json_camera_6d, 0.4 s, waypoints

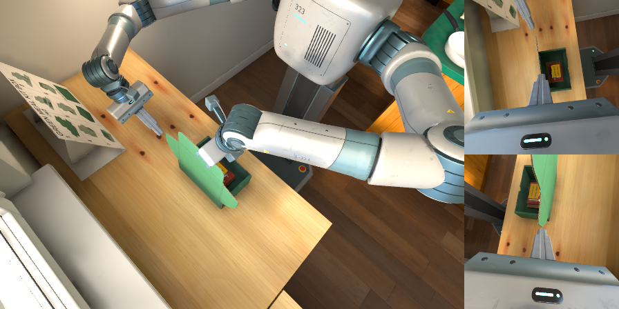R -247 -80 919, 38 54 75, -67 72 -18, 0. L -64 1 761, -33 21 92, 70 -60 39, 0. Base. Camera 983, 9 -46 -88
{"right": {"position": [-0.247, -0.080, 0.919], "rotation": [0.636, 0.435, -0.637, -0.670, 0.720, -0.178], "gripper": 0.000}, "left": {"position": [-0.064, 0.001, 0.761], "rotation": [-0.630, -0.775, -0.054, 0.701, -0.597, 0.390], "gripper": 0.000}, "base": [0.000, 0.000, 0.000]}

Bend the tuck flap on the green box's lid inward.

{"right": {"position": [-0.248, -0.078, 0.920], "rotation": [0.636, 0.434, -0.638, -0.670, 0.720, -0.178], "gripper": 0.000}, "left": {"position": [-0.036, -0.010, 0.804], "rotation": [-0.634, -0.772, -0.048, 0.703, -0.601, 0.381], "gripper": 0.000}, "base": [0.000, 0.000, 0.000]}
